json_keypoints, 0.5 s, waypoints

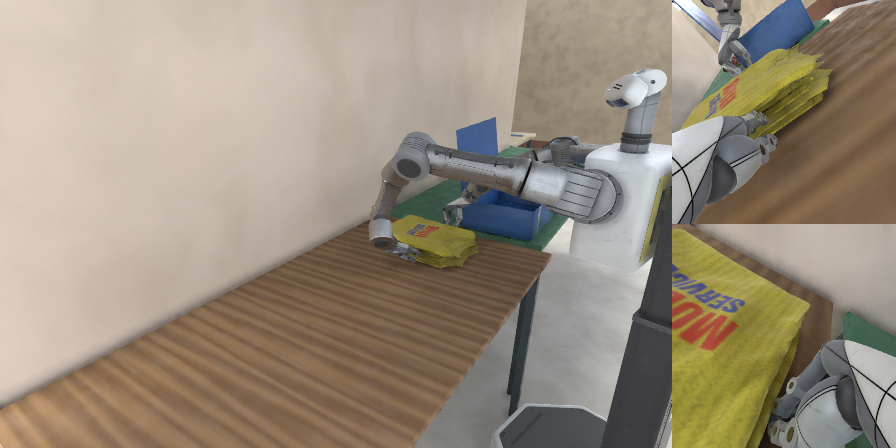R 704 -178 34, -12 12 -98, 99 13 -10, 0, tips 17 43 133, 25 53 135, 7 53 135, -11 55 131. L 623 213 -1, 2 -11 -99, -22 97 -11, 39, tips 31 -105 101, 29 -155 104, 3 -165 110, -19 -157 106. Base. Camera -309 1283 741, 72 -59 -36, -64 -77 -2
{"right": {"points": [718.0, -193.1, 152.4, 693.9, -179.4, 35.2, 713.6, -176.8, 33.2], "thumb": [17.5, 43.4, 132.7], "index": [25.3, 53.3, 135.4], "middle": [6.7, 53.2, 134.7], "ring": [-11.3, 54.9, 131.3]}, "left": {"points": [620.6, 226.3, 118.0, 617.0, 242.0, -4.5, 629.8, 184.7, 2.0], "thumb": [30.5, -104.9, 100.8], "index": [29.0, -155.0, 104.3], "middle": [3.3, -165.3, 110.4], "ring": [-19.1, -156.6, 105.5]}, "base": [0.0, 0.0, 0.000]}

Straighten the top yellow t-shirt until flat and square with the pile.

{"right": {"points": [711.8, -193.1, 152.1, 687.4, -179.4, 35.0, 707.2, -176.7, 32.9], "thumb": [24.7, 79.5, 116.1], "index": [19.6, 34.0, 125.9], "middle": [5.7, 41.0, 129.6], "ring": [-11.3, 51.0, 131.3]}, "left": {"points": [614.3, 224.2, 117.8, 610.6, 241.2, -4.7, 623.4, 182.9, 1.6], "thumb": [30.2, -105.0, 100.9], "index": [29.1, -154.9, 104.4], "middle": [5.5, -166.8, 108.7], "ring": [-19.2, -156.2, 105.0]}, "base": [0.0, 0.1, 0.000]}
